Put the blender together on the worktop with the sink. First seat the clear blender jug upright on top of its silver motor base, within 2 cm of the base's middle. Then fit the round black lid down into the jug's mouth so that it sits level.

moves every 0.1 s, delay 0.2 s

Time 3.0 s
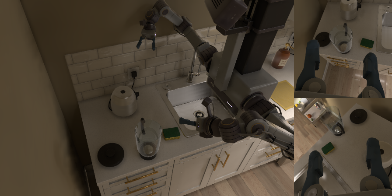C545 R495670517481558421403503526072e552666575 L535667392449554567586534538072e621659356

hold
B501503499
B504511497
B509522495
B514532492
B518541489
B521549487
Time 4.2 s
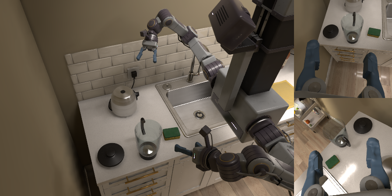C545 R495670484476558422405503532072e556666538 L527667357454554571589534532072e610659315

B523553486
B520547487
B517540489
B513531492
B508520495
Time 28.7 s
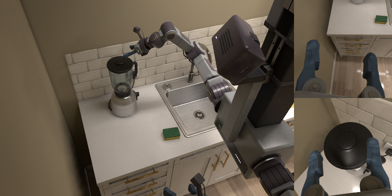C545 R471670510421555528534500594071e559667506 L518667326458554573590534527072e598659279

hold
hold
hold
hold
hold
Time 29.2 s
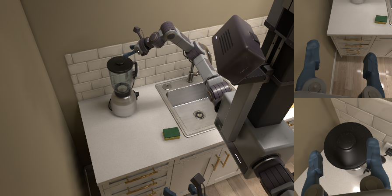C545 R471670510421555528534500594071e559667506 L518667326458554573590534527072e598659279

hold
hold
hold
hold
hold
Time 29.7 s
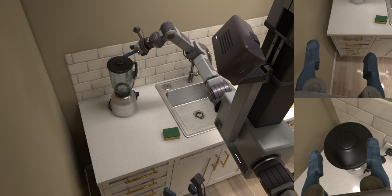C545 R471670510421555528534500594071e559667506 L518667326458554573590534527072e598659279

done
